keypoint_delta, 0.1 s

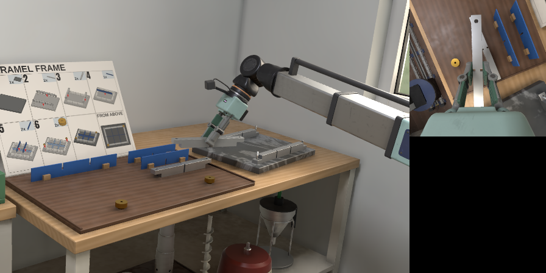R 50 408 1499, -50 84 -22, -41 0 91, 20. Base. Camera 521, 2 26 97, 100 -9 0

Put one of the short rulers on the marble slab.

R532496531474500563505500531 B500500500
